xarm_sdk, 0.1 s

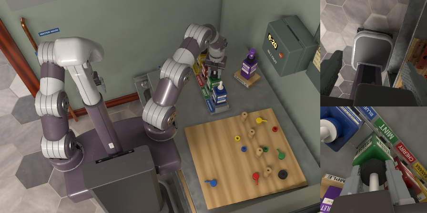R 359 -546 158, 0 0 -100, 59 81 0, 37. L 411 47 218, 0 0 -100, 0 -100 0, 94. Base. Camera -597 -76 1511, 54 -10 -84, -29 -95 -8
right.set_servo_cartesian([359.5, -546.1, 157.7, 179.9, -0.2, 144.0])
right.set_gripper_position(338)
left.set_servo_cartesian([410.9, 46.9, 217.5, -179.9, 0.1, 0.0])
left.set_gripper_position(850)
base.move(0.0, 0.0, 0.0)

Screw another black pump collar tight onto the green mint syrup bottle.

right.set_servo_cartesian([359.7, -546.4, 157.4, 179.9, -0.2, 144.0])
right.set_gripper_position(474)
left.set_servo_cartesian([411.1, 46.6, 217.4, -179.9, 0.1, 0.0])
